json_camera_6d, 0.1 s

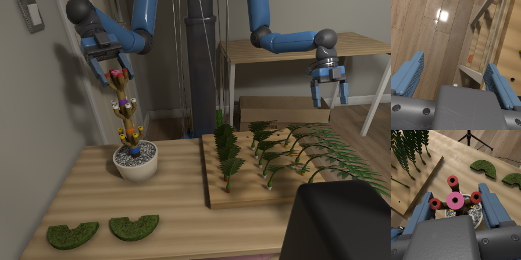R -215 -145 649, 50 86 -9, -75 38 -54, 67. L 491 -101 854, 12 99 6, -99 12 -9, 94. Base. Camera 1264, -6 -84 -55
{"right": {"position": [-0.215, -0.145, 0.649], "rotation": [0.431, -0.342, -0.835, -0.751, 0.377, -0.542], "gripper": 0.067}, "left": {"position": [0.491, -0.101, 0.854], "rotation": [0.095, 0.046, -0.994, -0.988, 0.124, -0.089], "gripper": 0.094}, "base": [0.000, 0.000, 0.000]}

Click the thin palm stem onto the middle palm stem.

{"right": {"position": [-0.216, -0.142, 0.651], "rotation": [0.443, -0.311, -0.841, -0.750, 0.384, -0.538], "gripper": 0.057}, "left": {"position": [0.489, -0.100, 0.851], "rotation": [0.095, 0.049, -0.994, -0.988, 0.126, -0.088], "gripper": 0.094}, "base": [0.000, 0.000, 0.000]}
